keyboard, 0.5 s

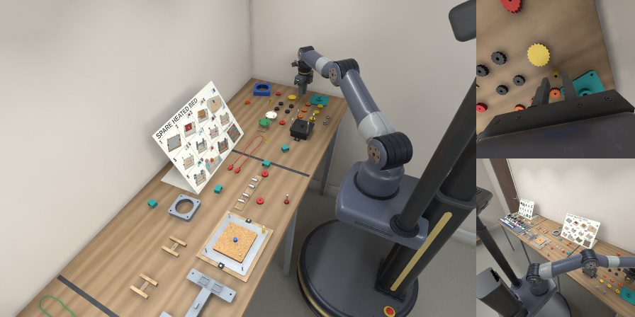R 296 887 1400, 0 100 1, 67 -1 75, 26. Base. Camera 1753, -4 70 72, 100 6 0

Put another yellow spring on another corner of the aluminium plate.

> f20 w1
